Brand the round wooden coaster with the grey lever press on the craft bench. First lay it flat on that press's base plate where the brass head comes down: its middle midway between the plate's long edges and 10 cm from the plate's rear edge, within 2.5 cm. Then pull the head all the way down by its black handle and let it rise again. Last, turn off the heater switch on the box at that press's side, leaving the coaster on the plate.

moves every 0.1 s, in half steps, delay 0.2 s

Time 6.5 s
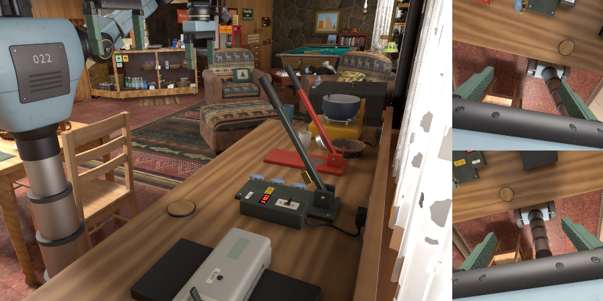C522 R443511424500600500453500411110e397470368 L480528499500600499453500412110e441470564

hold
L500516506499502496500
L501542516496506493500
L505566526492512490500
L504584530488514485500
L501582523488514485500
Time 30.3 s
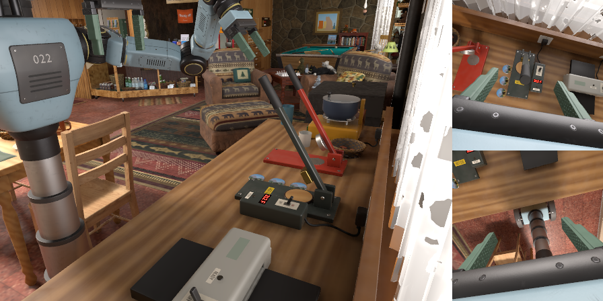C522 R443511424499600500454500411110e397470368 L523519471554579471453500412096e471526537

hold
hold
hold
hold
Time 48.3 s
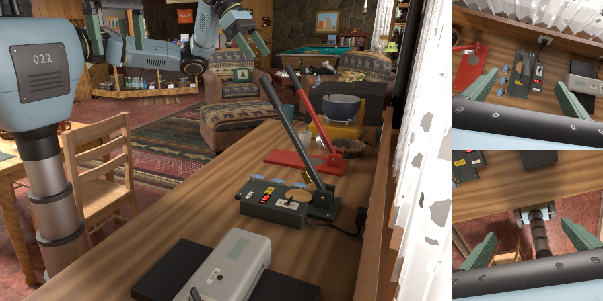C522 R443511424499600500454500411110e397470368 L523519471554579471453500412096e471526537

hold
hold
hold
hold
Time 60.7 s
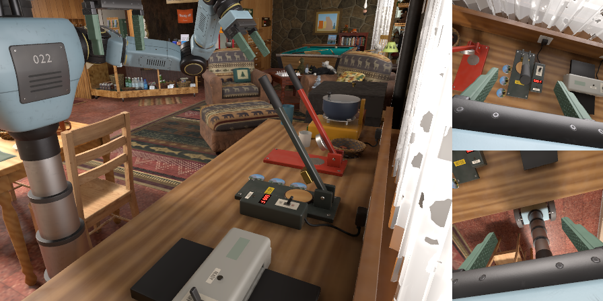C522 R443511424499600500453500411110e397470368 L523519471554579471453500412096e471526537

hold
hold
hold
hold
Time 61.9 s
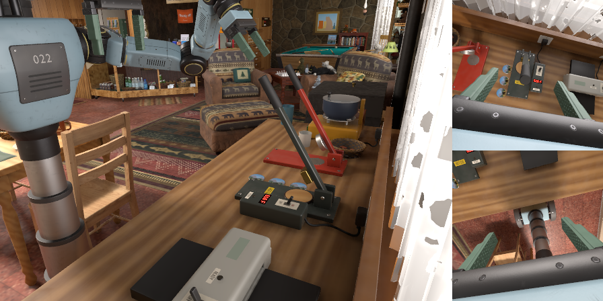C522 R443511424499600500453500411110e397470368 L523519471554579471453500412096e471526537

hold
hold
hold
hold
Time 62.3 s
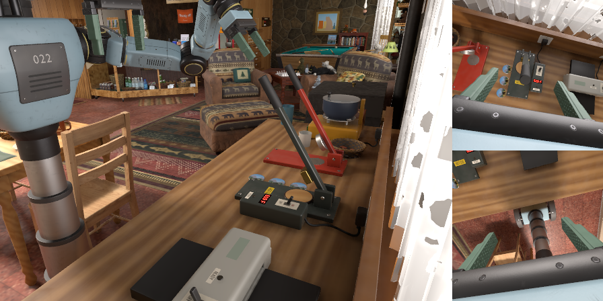C522 R443511424499600500453500411110e397470368 L523519471554579471453500412096e471526537

hold
hold
hold
hold
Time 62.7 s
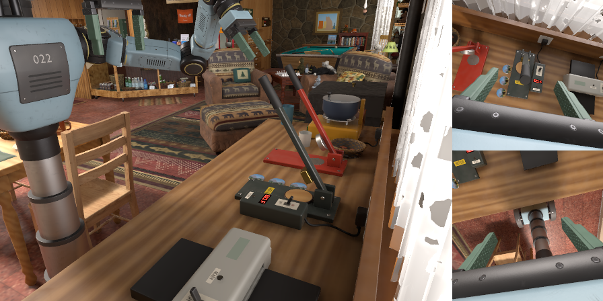C522 R443511424499600500453500411110e397470368 L523519471554579471453500412096e471526537

hold
hold
hold
hold
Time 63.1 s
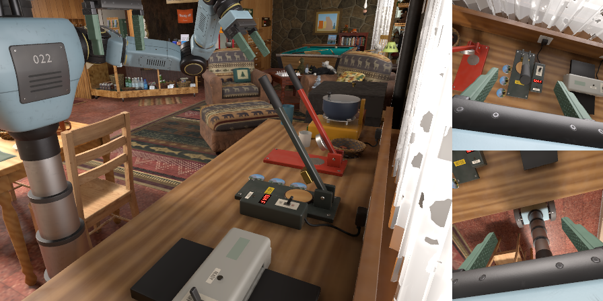C522 R443511424499600500453500411110e397470368 L523519471554579471453500412096e471526537

hold
hold
hold
hold
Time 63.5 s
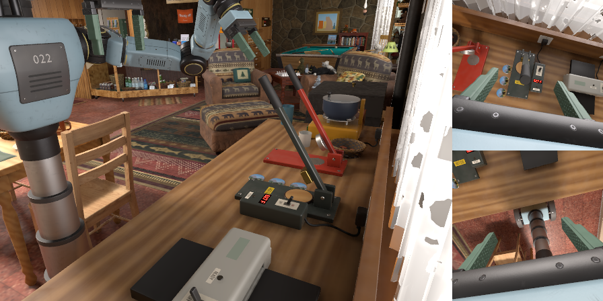C522 R443511424499600500453500411110e397470368 L523519471554579471453500412096e471526537

hold
hold
hold
hold
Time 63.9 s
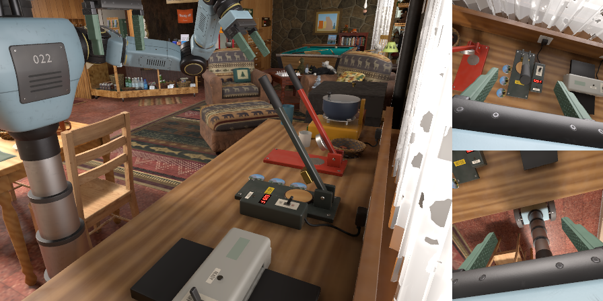C522 R443511424499600500453500411110e397470368 L523519471554579471453500412096e471526537

hold
hold
hold
hold
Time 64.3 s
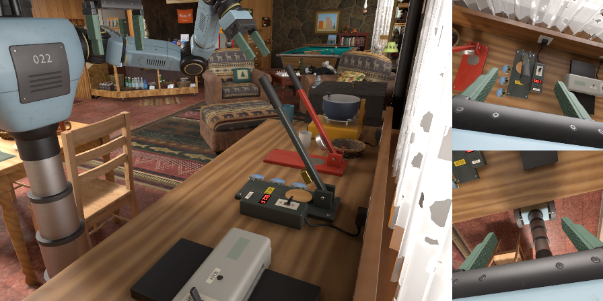C522 R443511424499600500453500411110e397470368 L523519471554579471453500412096e471526537

hold
hold
hold
hold
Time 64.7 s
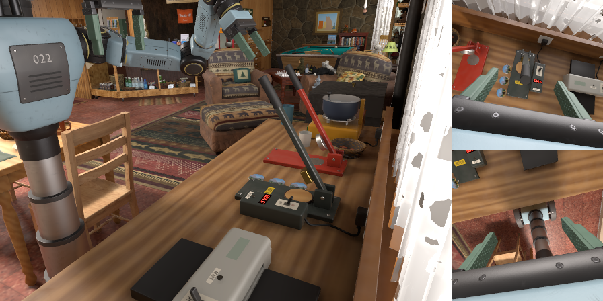C522 R443511424499600500454500411110e397470368 L523519471555579471453500412096e471526537

hold
hold
hold
hold
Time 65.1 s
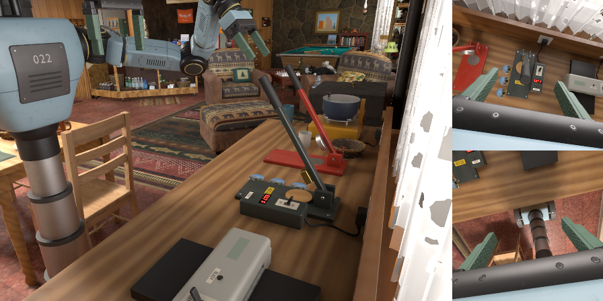C522 R443511424499600500453500411110e397470368 L523519471554579471453500412096e471526537

hold
hold
hold
hold
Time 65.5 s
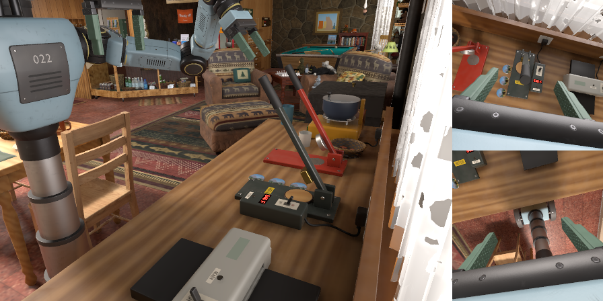C522 R443511424499600500453500411110e397470368 L523519471554579471453500412096e471526537

hold
hold
hold
hold
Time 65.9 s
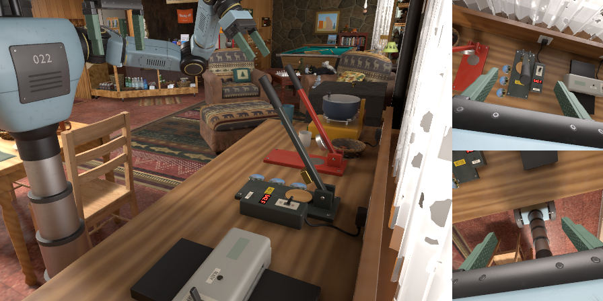C522 R443511424499600500454500411110e397470368 L523519471554579471453500412096e471526537

hold
hold
hold
hold
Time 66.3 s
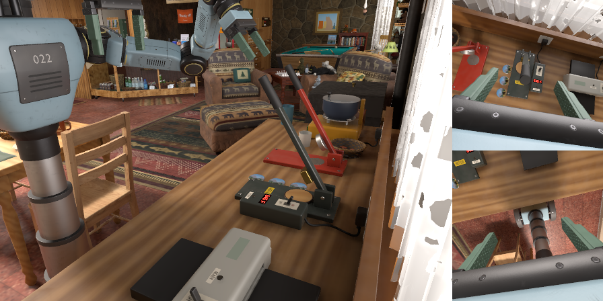C522 R443511424499600500453500411110e397470368 L523519471554579471453500412096e471526537

hold
hold
hold
hold
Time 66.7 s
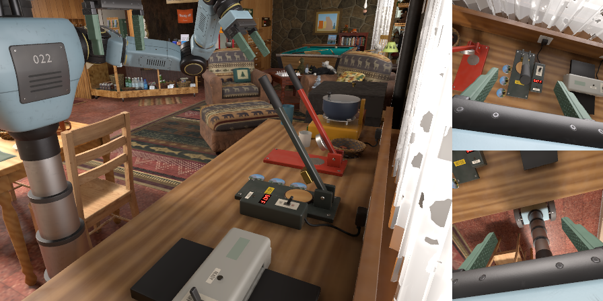C522 R443511424499600500453500411110e397470368 L523519471555579471453500412096e471526537

hold
hold
hold
hold
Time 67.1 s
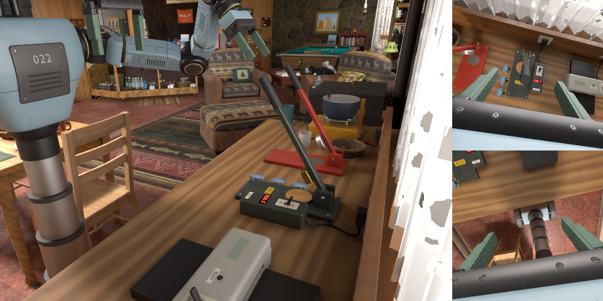C522 R443511424499600500453500411110e397470368 L523519471554579471453500412096e471526537

hold
hold
hold
hold
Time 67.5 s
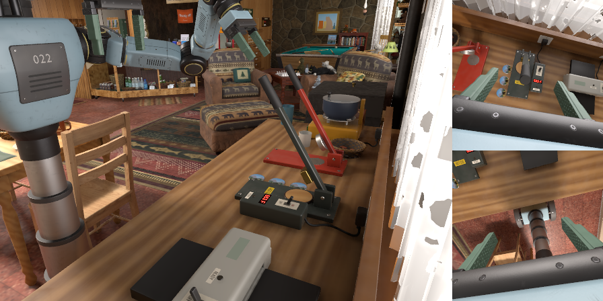C522 R443511424499600500453500411110e397470368 L523519471554579471453500412096e471526537

hold
hold
hold
hold
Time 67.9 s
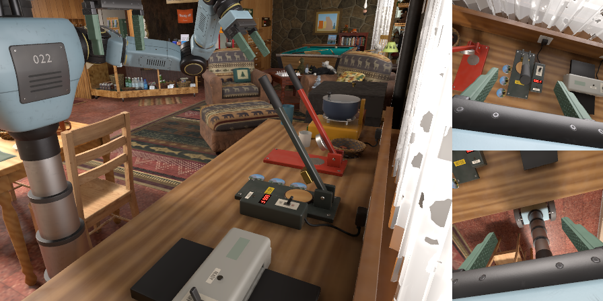C522 R443511424499600500454500411110e397470368 L523519471555579471453500412096e471526537

hold
hold
hold
hold
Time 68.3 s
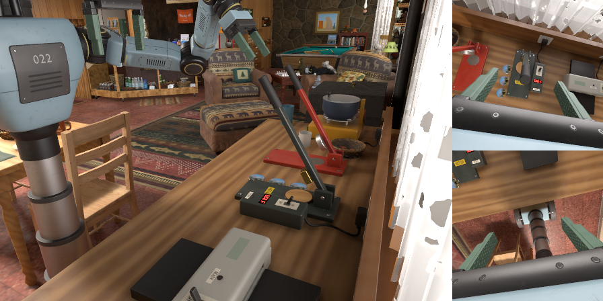C522 R443511424499600500453500411110e397470368 L523519471554579471453500412096e471526537

hold
hold
hold
hold
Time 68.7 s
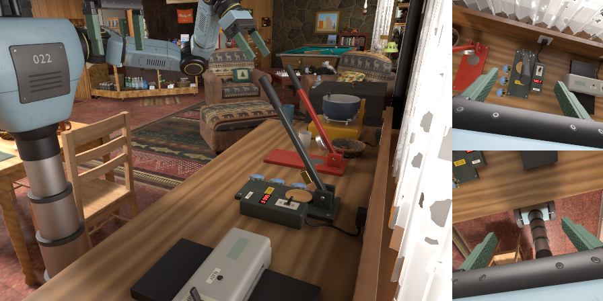C522 R443511424499600500453500411110e397470368 L523519471554579471453500412096e471526537

hold
hold
hold
hold
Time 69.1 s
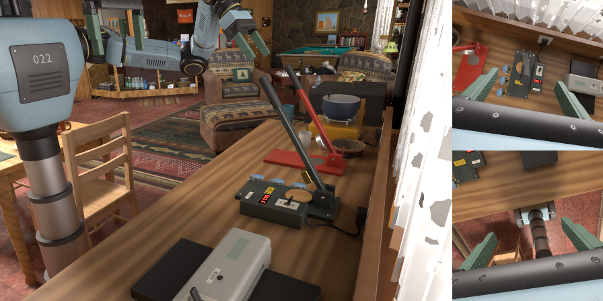C522 R443511424499600500454500411110e397470368 L523519471554579471453500412096e471526537

hold
hold
hold
hold
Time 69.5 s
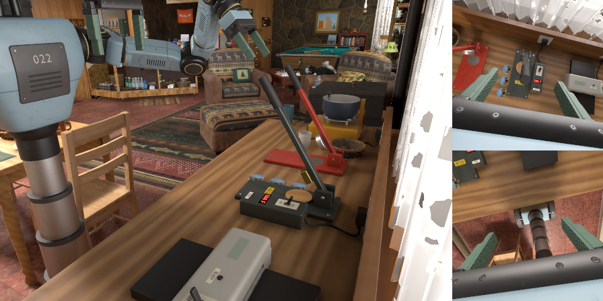C522 R443511424499600500453500411110e397470368 L523519471554579471453500412096e471526537

hold
hold
hold
hold
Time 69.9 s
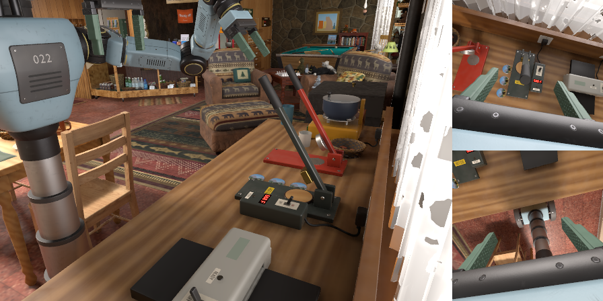C522 R443511424499600500453500411110e397470368 L523519471554579471453500412096e471526537

hold
hold
hold
hold
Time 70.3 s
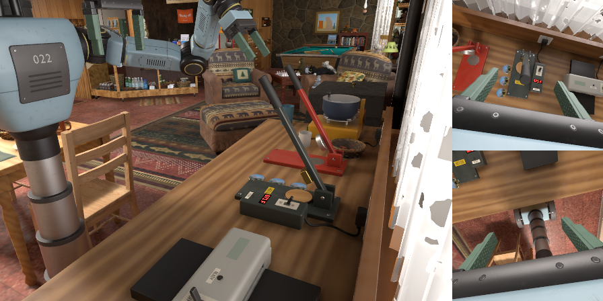C522 R443511424499600500453500411110e397470368 L523519471554579471453500412096e471526537

hold
hold
hold
hold
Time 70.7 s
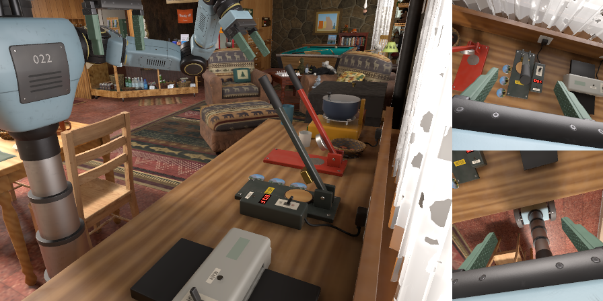C522 R443511424499600500453500411110e397470368 L523519471554579471453500412096e471526537

hold
hold
hold
hold
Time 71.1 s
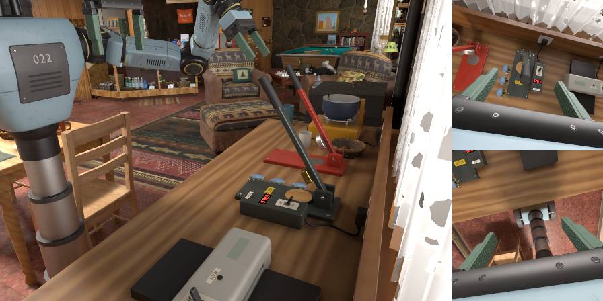C522 R443511424499600500453500411110e397470368 L523519471554579471453500412096e471526537

hold
hold
hold
hold
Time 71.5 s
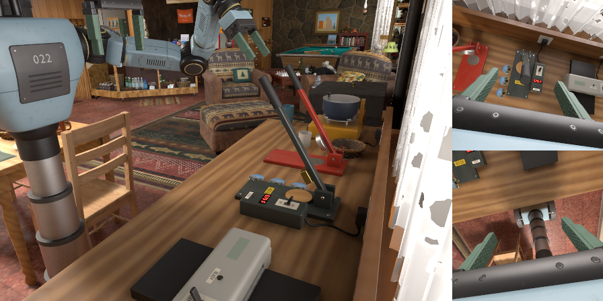C522 R443511424499600500453500411110e397470368 L523519471554579471453500412096e471526537

hold
hold
hold
hold
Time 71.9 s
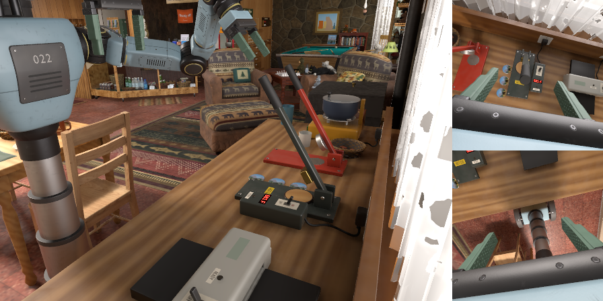C522 R443511424499600500453500411110e397470368 L523519471555579471453500412096e471526537

hold
hold
hold
hold
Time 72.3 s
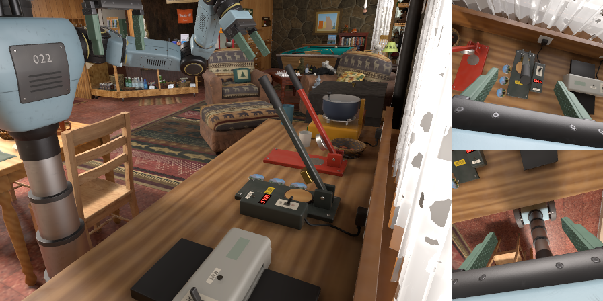C522 R443511424499600500454500411110e397470368 L523519471554579471453500412096e471526537

hold
hold
hold
hold
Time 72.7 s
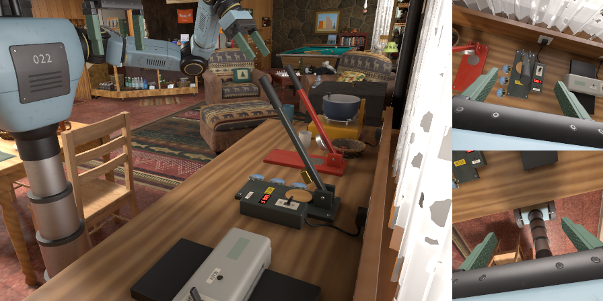C522 R443511424499600500453500411110e397470368 L523519471554579471453500412096e471526537

hold
hold
hold
hold
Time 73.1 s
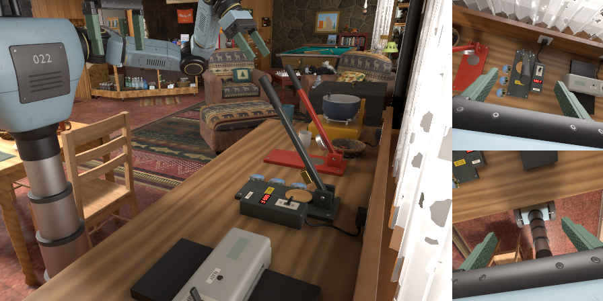C522 R443511424499600500453500411110e397470368 L523519471554579471453500412096e471526537

hold
hold
hold
hold
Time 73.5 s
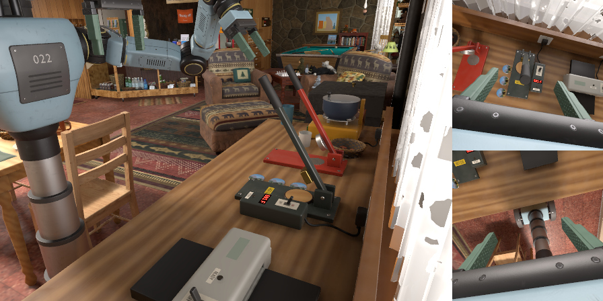C522 R443511424499600500453500411110e397470368 L523519471554579471453500412096e471526537

hold
hold
hold
hold
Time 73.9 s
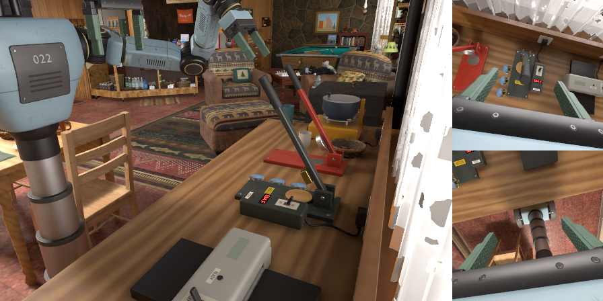C522 R443511424499600500453500411110e397470368 L523519471554579471453500412096e471526537

hold
hold
hold
hold
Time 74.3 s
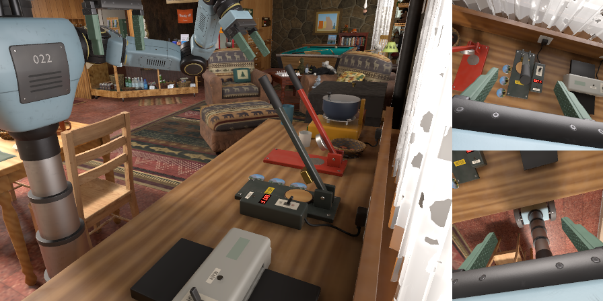C522 R443511424499600500453500411110e397470368 L523519471555579471453500412096e471526537

hold
hold
hold
hold
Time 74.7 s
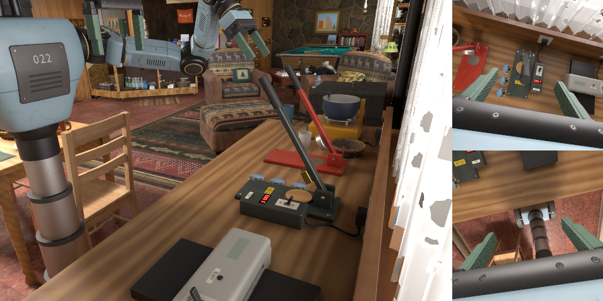C522 R443511424499600500454500411110e397470368 L523519471554579471453500412096e471526537

hold
hold
hold
hold
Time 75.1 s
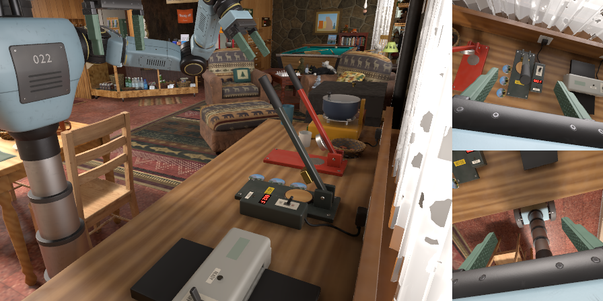C522 R443511424499600500453500411110e397470368 L523519471554579471453500412096e471526537

hold
hold
hold
hold
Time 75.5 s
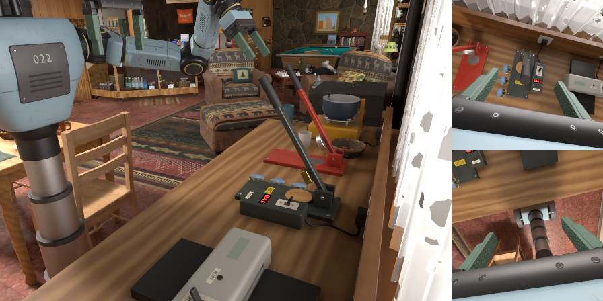C522 R443511424499600500453500411110e397470368 L523519471554579471453500412096e471526537

hold
hold
hold
hold
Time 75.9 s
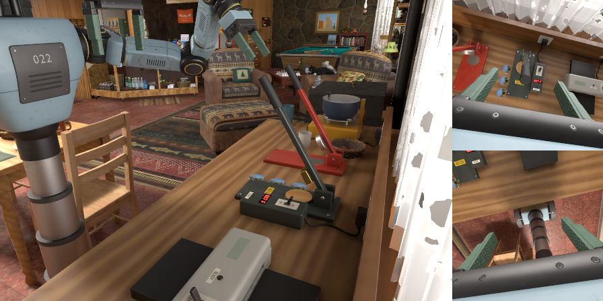C522 R443511424499600500453500411110e397470368 L523519471554579471453500412096e471526537

hold
hold
hold
hold
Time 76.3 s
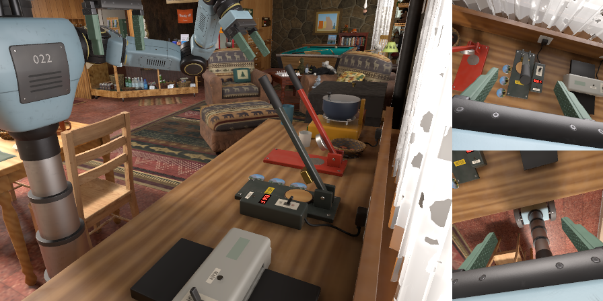C522 R443511424499600500453500411110e397470368 L523519471554579471453500412096e471526537

hold
hold
hold
hold
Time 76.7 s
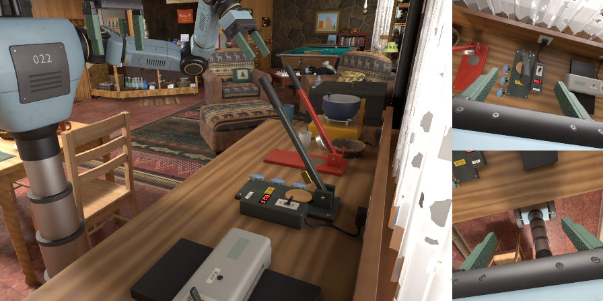C522 R443511424499600500454500411110e397470368 L523519471554579471453500412096e471526537

hold
hold
hold
hold
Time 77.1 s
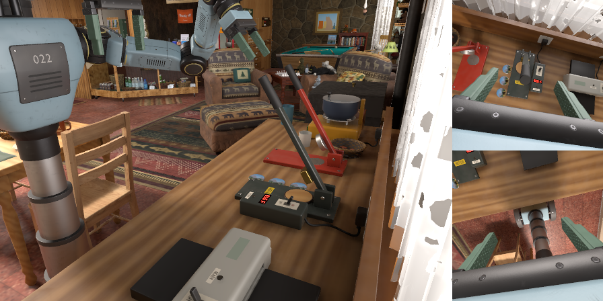C522 R443511424499600500453500411110e397470368 L523519471554579471453500412096e471526537

hold
hold
hold
hold
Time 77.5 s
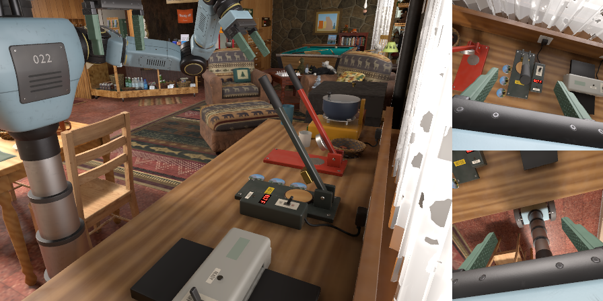C522 R443511424499600500453500411110e397470368 L523519471554579471453500412096e471526537

hold
hold
hold
hold
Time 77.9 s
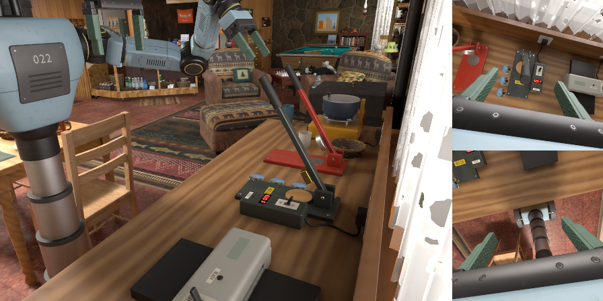C522 R443511424499600500454500411110e397470368 L523519471554579471453500412096e471526537

hold
hold
hold
hold
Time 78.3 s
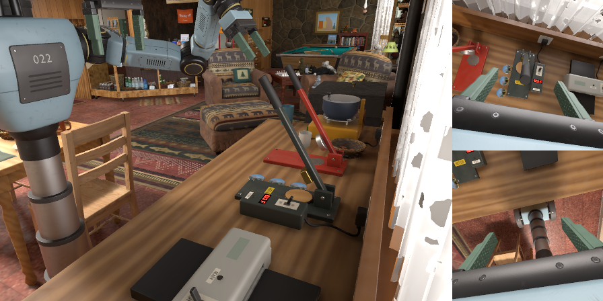C522 R443511424499600500453500411110e397470368 L523519471554579471453500412096e471526537

hold
hold
hold
hold
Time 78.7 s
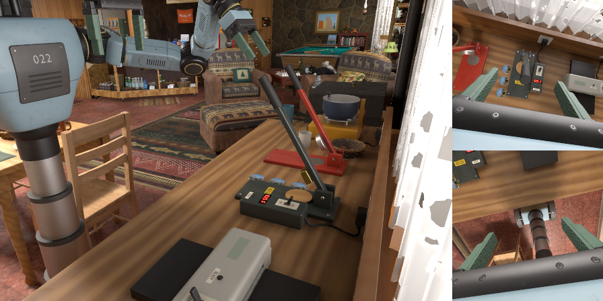C522 R443511424499600500453500411110e397470368 L523519471554579471453500412096e471526537

hold
hold
hold
hold
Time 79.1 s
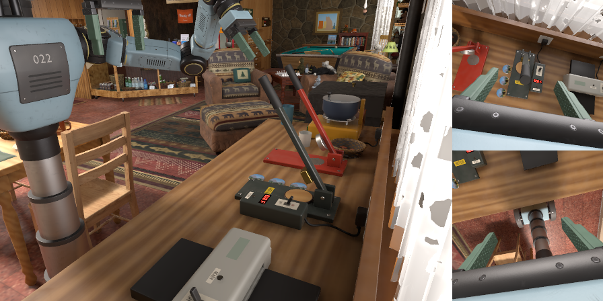C522 R443511424499600500453500411110e397470368 L523519471554579471453500412096e471526537

hold
hold
hold
hold
